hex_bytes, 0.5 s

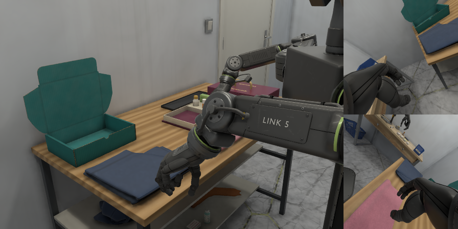R 193 443 1149, -1 100 0, -67 0 -74, 34, tips 13 16 105, 20 63 105, 6 63 105, -8 34 55, -18 32 50. L 8 364 511, 3 100 -1, 96 -3 -29, 30, tips 12 -18 104, 19 -60 106, 5 -60 105, -8 -34 55, -18 -33 50. Base. Camera 1376, -1 36 93, 100 3 0

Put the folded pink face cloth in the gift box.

7B47DCA9B8008037E52297FF7348018008BB8018008BA8018008008008008008008038047FE8008008009FF800800800800800800800800800800800800800800800800800800
